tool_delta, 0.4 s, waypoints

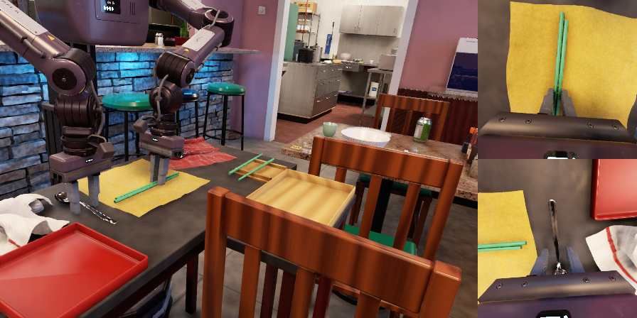R -305 363 673, 0 100 0, -50 0 -87, 35. L -184 363 834, -7 99 -12, -86 0 51, 15. Base. Camera 379, 3 33 94, 100 -8 0

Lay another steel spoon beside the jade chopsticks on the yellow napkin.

R501499500500500500492 L500500500500500500515 B500500500
